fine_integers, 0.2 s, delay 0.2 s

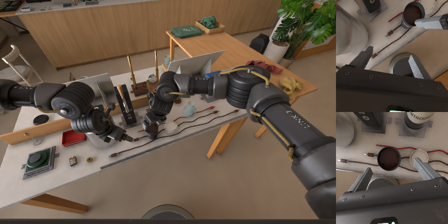R 549 70 158, 27 23 -94, 66 -75 0, 105. L 446 209 193, 31 -15 -94, -42 -91 0, 91. Base. Head 0 50. Camera 127 0 734, 64 0 -77, 0 -100 0
54897,6998,15785,-27788,-10490,-5080,10531,44640,20926,19293,29445,-6538,5287,9135,0,0,0,15,8729

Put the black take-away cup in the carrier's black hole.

55768,9483,12086,-27644,-10855,-5138,10531,44664,20929,19274,29440,-6536,5282,9135,-1,0,-1,42,8727
